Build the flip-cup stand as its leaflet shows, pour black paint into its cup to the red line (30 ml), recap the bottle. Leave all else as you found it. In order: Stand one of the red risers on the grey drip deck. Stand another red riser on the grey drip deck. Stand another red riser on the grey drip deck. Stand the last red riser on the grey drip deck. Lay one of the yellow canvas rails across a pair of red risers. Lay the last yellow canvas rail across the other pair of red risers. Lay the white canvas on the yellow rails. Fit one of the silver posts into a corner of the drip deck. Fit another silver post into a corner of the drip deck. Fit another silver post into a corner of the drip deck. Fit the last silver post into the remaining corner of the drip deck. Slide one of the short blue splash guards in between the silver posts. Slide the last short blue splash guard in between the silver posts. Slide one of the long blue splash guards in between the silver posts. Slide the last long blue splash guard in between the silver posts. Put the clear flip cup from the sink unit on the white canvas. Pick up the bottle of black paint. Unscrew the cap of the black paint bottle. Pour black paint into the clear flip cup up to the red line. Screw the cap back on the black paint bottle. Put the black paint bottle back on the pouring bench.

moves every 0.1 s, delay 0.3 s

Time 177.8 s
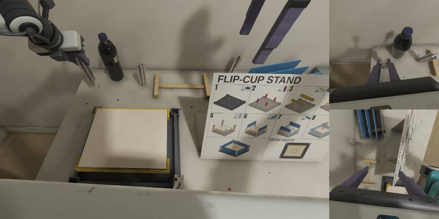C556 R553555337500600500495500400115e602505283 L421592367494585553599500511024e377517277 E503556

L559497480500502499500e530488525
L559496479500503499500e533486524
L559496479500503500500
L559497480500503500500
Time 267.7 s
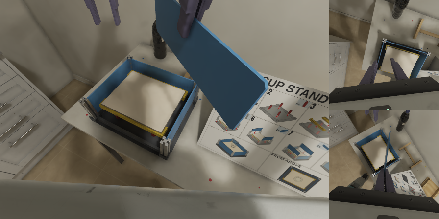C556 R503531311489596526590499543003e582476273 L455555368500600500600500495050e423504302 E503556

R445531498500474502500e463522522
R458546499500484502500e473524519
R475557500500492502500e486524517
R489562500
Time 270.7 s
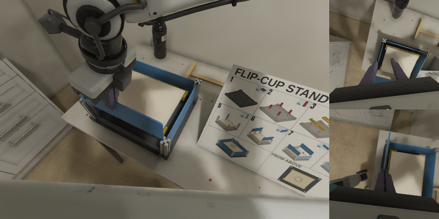C556 R461582310474596514546499589003e551500295 L455555368500600500600500495050e423504302 E503556

R500505500
R500505500
R500505500
hold
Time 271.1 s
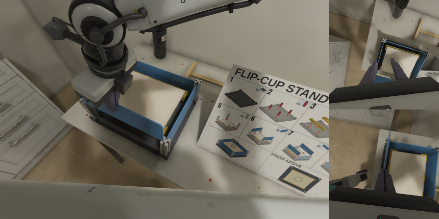C556 R461585310474596514546499589003e551501295 L455555368500600500600500495050e423504302 E503556

R500501500
hold
hold
R500509500
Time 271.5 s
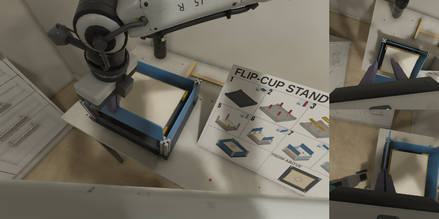C556 R461587310474596514546499589003e550502296 L455555368500600500600500495050e423504302 E503556

R500519500500501501500
R500526500
R500528500
R500529499e493511503
R500527499e493509502
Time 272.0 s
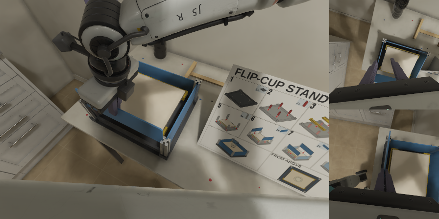C556 R461591310474595514547500588003e550504297 L455555368500600500600500495050e423504302 E503556

R500521500
R500515500
R500508500
hold
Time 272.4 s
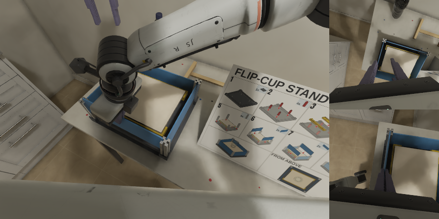C556 R461603310474595514547500588003e548509298 L455555368500600500600500495050e423504302 E503556

hold
E507496
E528485
E559469
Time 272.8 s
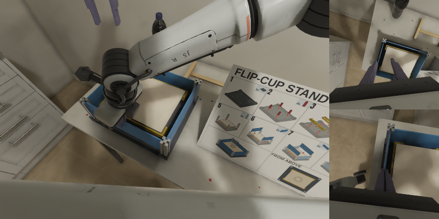C556 R461607310474595514547500588003e546511298 L455555368500600500600500495050e423504302 E503556

E593451
E621436
E638427
R500500500500500501500 E642425
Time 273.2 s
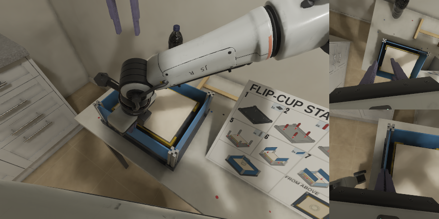C551 R473609314476595518560500580003e556512289 L476556371500600500598500480050e434506311 E512552

E634430
E613441
E582457
hold
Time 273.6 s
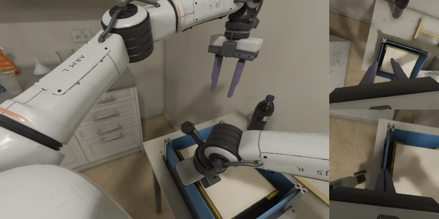C534 R523615310490595528594500534003e578519243 L557563356500600500570500429050e489512329 E545534

hold
hold
hold
hold
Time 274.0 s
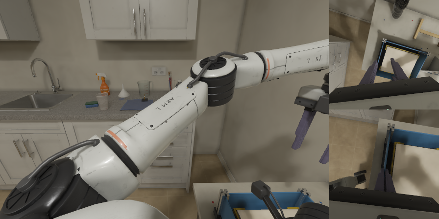C523 R549619295500595530600500500003e579523214 L597567327500600500542500409050e524516325 E565523

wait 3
Le501504501
Le503510503
Le504514503
Le504514502
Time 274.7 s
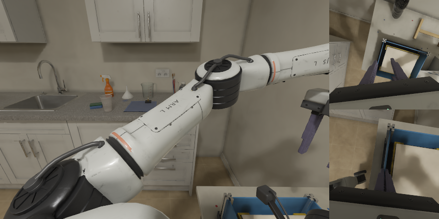C523 R550620295500595530600500499003e579523213 L598567326500600500541500409050e525516325 E566523

Le505514501
Le504514501
Le506514499
Le506514498
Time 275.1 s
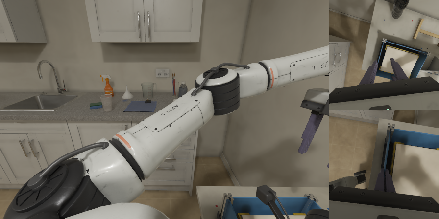C523 R550619295500595530600500499003e579523213 L598567326500600500541500409050e526521326 E566523

Le507513497
hold
hold
hold
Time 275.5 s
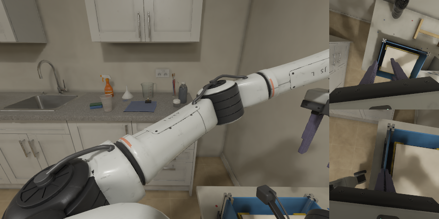C523 R550620295500595530600500499003e579523213 L598567326500600500541500409050e529528326 E566523

E494501
E476505
E448511
E417519
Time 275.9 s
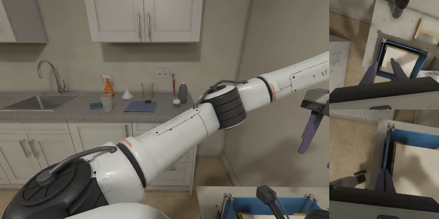C523 R550620295500595530600500499003e579523213 L598567326500600500541500409050e529530325 E566523

E388525
E365531
E349534
E341536
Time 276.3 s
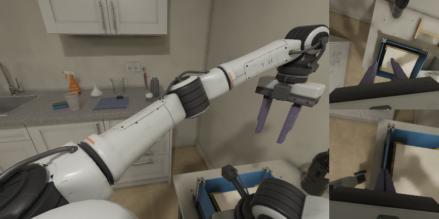C526 R532618305493595529597500523003e580522233 L571566348500600500562500421050e505528330 E552526

E342536
E352534
E371529
E396523
